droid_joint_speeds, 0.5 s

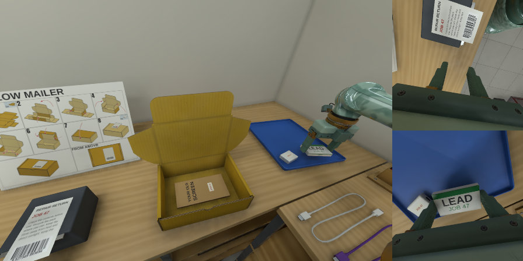R joints 127 98 -107 97 128 -119 61, 381 -586 49, 1 0 -100, -37 -93 -1, 84. L joints 118 75 -76 127 165 -140 19, 385 329 170, 0 -1 -100, -100 0 0, 40. Torso joints 213. Base. Head -20 37. Camera 204 -30 410, 75 -27 -60, -34 -94 0

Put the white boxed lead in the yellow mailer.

[-0.13, -0.07, 0.35, 0.58, 0.42, -0.33, 0.70, 0.27, 0.00, 0.00, 0.00, 0.00, 0.00, 0.00, 0.00, 0.64, 0.000, 0.000, 0.000, 0.000, 0.00, 0.00]
